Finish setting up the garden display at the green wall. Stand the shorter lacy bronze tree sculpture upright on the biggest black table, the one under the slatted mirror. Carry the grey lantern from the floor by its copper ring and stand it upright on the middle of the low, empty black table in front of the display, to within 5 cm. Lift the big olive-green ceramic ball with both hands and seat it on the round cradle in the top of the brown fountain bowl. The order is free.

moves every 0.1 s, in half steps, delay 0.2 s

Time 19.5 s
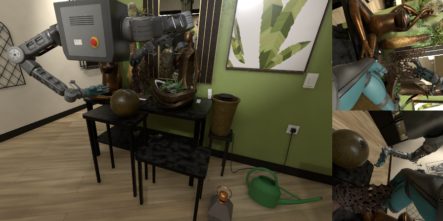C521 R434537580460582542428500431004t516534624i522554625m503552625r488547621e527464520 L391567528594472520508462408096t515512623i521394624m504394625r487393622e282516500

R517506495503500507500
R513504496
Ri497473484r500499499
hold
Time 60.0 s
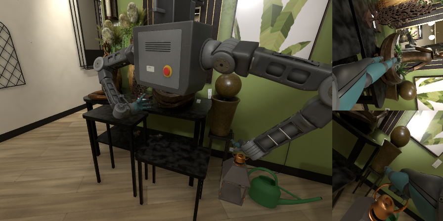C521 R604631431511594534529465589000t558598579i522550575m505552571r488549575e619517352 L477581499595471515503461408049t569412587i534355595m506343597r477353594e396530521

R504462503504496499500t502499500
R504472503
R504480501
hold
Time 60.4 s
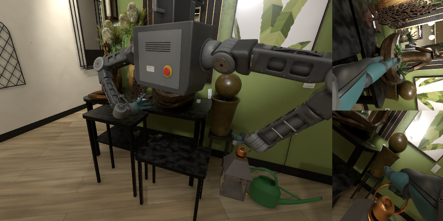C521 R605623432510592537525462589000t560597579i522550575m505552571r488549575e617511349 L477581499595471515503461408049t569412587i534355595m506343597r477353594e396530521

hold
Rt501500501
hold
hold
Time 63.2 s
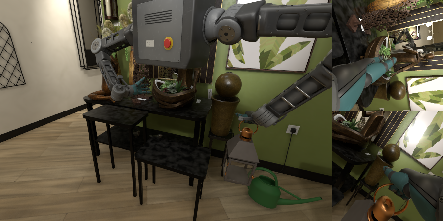C521 R605592432510592537525462589000t562597580i522550575m505552571r488549575e616480348 L477551499595471515503461408049t569412587i534355595m506343597r477353594e396500522

R500452500e498454498 L502460500e500458500
R502450500e498450498 L502456500e500456500
R502452498e498452498 L502458500e500458500
R500456498e498456498 L500460500e500460498
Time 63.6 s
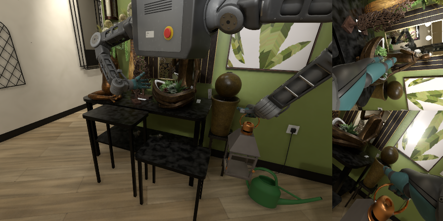C521 R605583432510592537525462589000t562597580i522550575m505552571r488549575e616471348 L477543499595471515503461408049t569412587i534355595m506343597r477353594e396491522

R500462498e502460500 L500468500e499464496
R500472500e502470502 L500478498e499472494
R500484498e502488502 L502488500e501486496
L502496500
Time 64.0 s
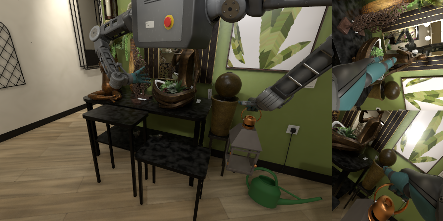C521 R605575432510592537525462589000t562597580i522550575m505552571r488549575e617464349 L477535499595471515503461408049t569412587i534355595m506343597r477353594e396484521

R500494498
hold
hold
R496494501
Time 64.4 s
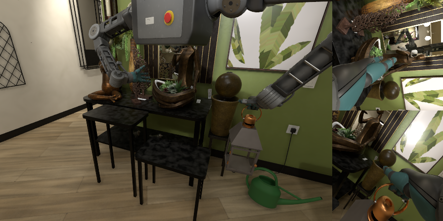C521 R605575432510592537525462589000t562597580i522550575m505552571r488549575e617463349 L477534499595471515503461408049t569412587i534355595m506343597r477353594e396483521

R489494504500498500500
R480494509
R471494516500496500500
R462494520502496500500
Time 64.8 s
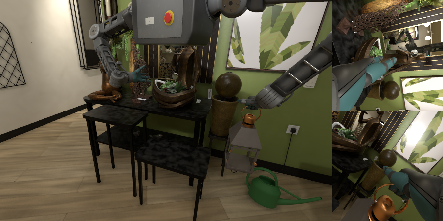C521 R603575433510592537525462589000t562597580i522550575m505552571r488549575e617464349 L477534499595471515503461408049t569412587i534355595m506343597r477353594e396483521

R456492523502496498500
R447492528502494498500
R438494533502494500500
R431494540502492500500
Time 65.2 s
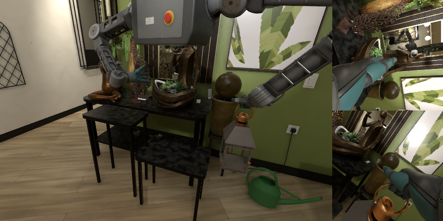C521 R593574438509592539521460589000t562597580i522550575m505552571r488549575e619470352 L477534499595471515503461408049t569412587i534355595m506343597r477353594e396483521

R422494542504492499500
R418492544504492499500e510558538
R416494543502490500500
R418494545502490500500
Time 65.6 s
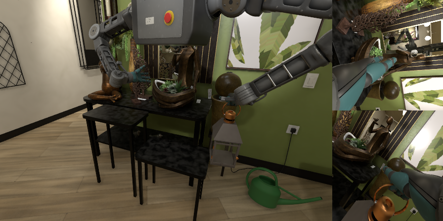C521 R579574446507591541517458589000t562597580i522550575m505552571r488549575e620481358 L477534499595471515503461408049t569412587i534355595m506343597r477353594e396483521

R416494543504492501500
R416494543504492499500
R418496545504490499500
R420496546502490500500
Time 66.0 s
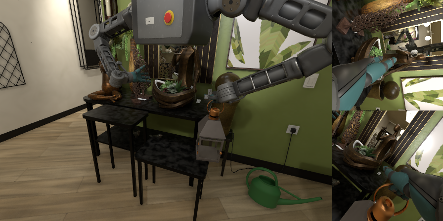C521 R561574455504590544512456589000t562597580i522550575m505552571r488549575e620496367 L477534499595471515503461408049t569412587i534355595m506343597r477353594e396483521

R420496542502492500500e477566555
R421498540504492501500
R423500540504492499500
R427502539502492498500
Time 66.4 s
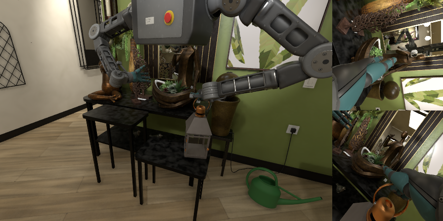C521 R544575465502589546506454589000t562597580i522550575m505552571r488549575e615511379 L477534499594471515503461408049t569412587i534355595m506343597r477353594e396483521

R429504537502492500500
R438504535502492500500
R445504530502494500500 L500500500
R453502525502496500500e472528536
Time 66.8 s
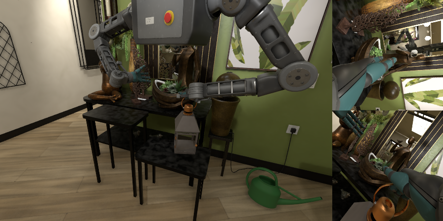C521 R527577474499588548500452588000t562597580i522550575m505552571r488549575e606522388 L477534499594471515503461408049t569412587i534355595m506343597r477353594e396483521

R460502520502496500500
R469500517
R474500512500496500500
R480498509
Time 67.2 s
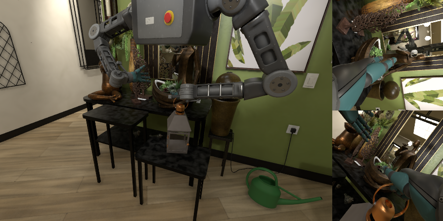C521 R519578479498587549498450587000t562597580i522550574m505552571r488549575e601527395 L477534499594471515503461408049t569412587i534355595m506343597r477353594e396483521

R487496506
Rt501500500
hold
R500496498500500498500
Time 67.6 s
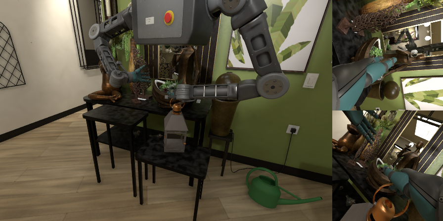C521 R515578481497587550497450587000t562597580i522550574m505552571r488549575e599529396 L477534499595471515503461408049t569412587i534355595m506343597r477353594e396483521

Rt500499500
Rt501499500
Rt500499500
R500494500
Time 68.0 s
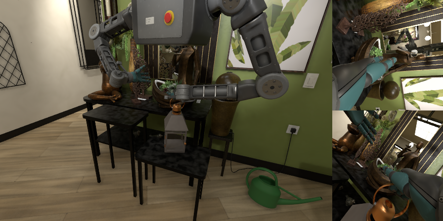C521 R515579480497587550497450587000t563597580i522550575m505552571r488549574e598529396 L477534499595471515503461408049t569412587i534355595m506343597r477353594e396483521

R498492502
hold
hold
hold
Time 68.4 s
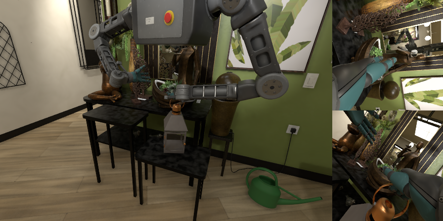C521 R514578481497587550497450587000t563596580i522550574m505552571r488549575e598529397 L477534499595471515503461408049t569412587i534355595m506343597r477353594e396483521

R498508500
R498520500
R498528498
R498528498
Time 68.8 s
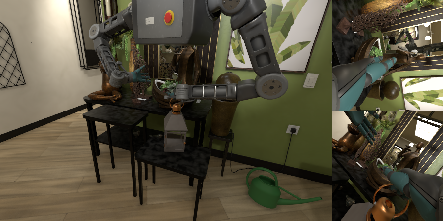C521 R514580481497587550497450587000t563596580i522550574m505552571r488549575e597529397 L477534499595471515503461408049t569412587i534355595m506343597r477353594e396483521

R498522500
R498516500
R500512500
R500512498
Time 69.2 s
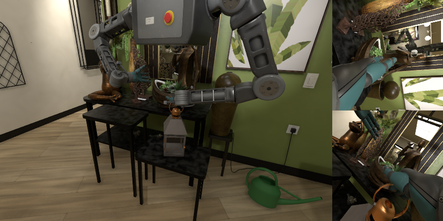C521 R514586481497587550497450587000t563596580i522550574m505552571r488549575e596530397 L477534499595471515503461408049t569412587i534355595m506343597r477353594e396483521

R500512500
R500512500
hold
R503502496
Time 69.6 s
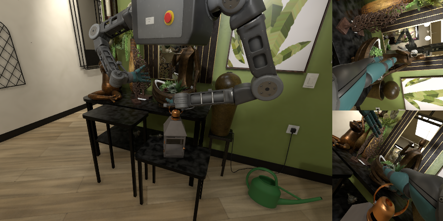C521 R514590481497587550497450586000t563596580i522550574m505552571r488549574e595531397 L477534499595471515503461408049t569412587i534355595m506343597r477353594e396483521

hold
hold
R503506496
R501506494i500502508m500501510r500502506e503498505
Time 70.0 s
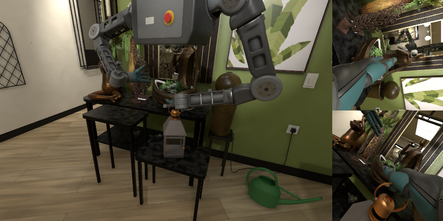C521 R514590481497587550497450587000t563596580i522551574m505552571r488549574e595531397 L477534499595471515503461408049t569412587i534355595m506343597r477353594e396483521

R501504492t501500500i500515523m500513530r500514523
R503500494i501528529m500527537r499527530
R501502492t501500500m500525526r499527523
R499502492r499517510
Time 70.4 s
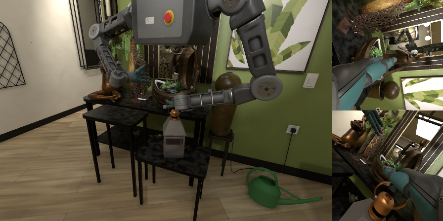C521 R514591480498587550497450587000t563596580i522557589m505556591r488555589e595531398 L477534499595471515503461408049t569412587i534355595m506343597r477353594e396483521

R499502494i500507502m500511504r499507502
R501500494
R499500494m500505502
R499500492
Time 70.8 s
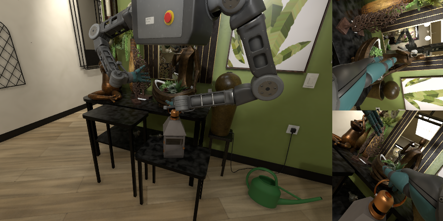C521 R514591478498587550497450587000t564596580i523579604m505581610r487578605e595530397 L477534499595471515503461408049t569412587i534355595m506343597r477353594e396483521

R499502492
hold
R500498512
R499490528
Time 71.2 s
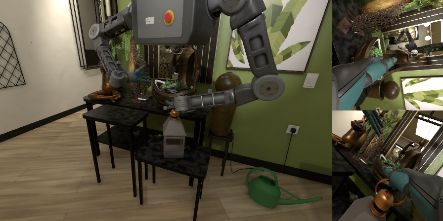C521 R514592477497587550497450587000t564596580i523580605m505584611r486578605e595530396 L477534499595471515503461408049t569412587i534355595m506343597r477353594e396483521

R498480538
R498470536
R500448526
R501424518e517492509
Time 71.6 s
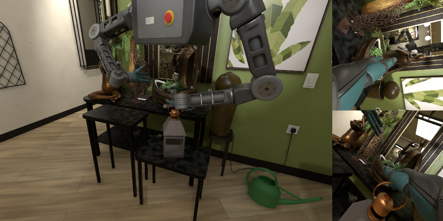C521 R514589482497587550497450587000t564596580i523580605m505584611r486578605e595531399 L477534499595471515503461408049t569412587i534355595m506343597r477353594e396483521

R502410514e519490509
R500412514
R500430512
R499454506
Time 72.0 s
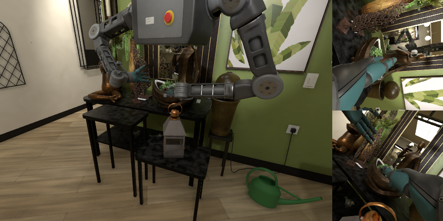C521 R514573486497587550497450587000t564596580i523580605m505584611r486578605e598529401 L477534499595471515503461408049t569412587i534355595m506343597r477353594e396483521

R500476502
hold
hold
hold
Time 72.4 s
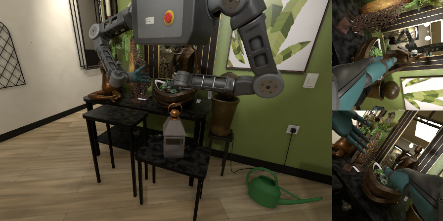C521 R514564487497587549497451587000t564596580i523580605m505584611r486578605e599529401 L477534499595471515503461408049t569412587i534355595m506343597r477353594e396483521

hold
hold
R500502500
hold
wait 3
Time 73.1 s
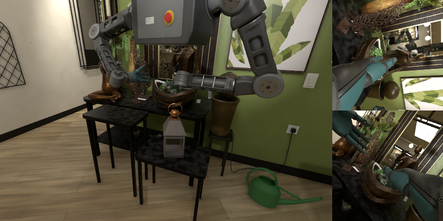C521 R514564488497587550497450587000t564596580i523580605m505584611r486578605e599529401 L477534499595471515503461408049t569412587i534355595m506343597r477353594e396483521

hold
hold
hold
hold
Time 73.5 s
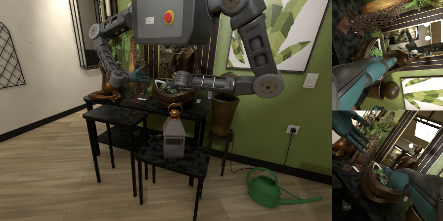C521 R514564488497587550497450587000t564596580i523580605m505584611r486578605e599529401 L477534499595471515503461408049t569412587i534355595m506343597r477353594e396483521

hold
hold
hold
hold
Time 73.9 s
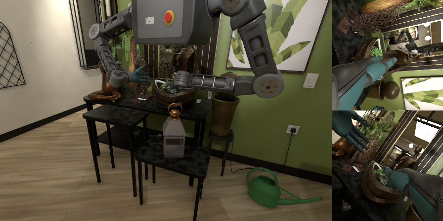C521 R514564488497587550497450587000t564596580i523580605m505584611r486578605e599529401 L477534499595471515503461408049t569412587i534355595m506343597r477353594e396483521

done
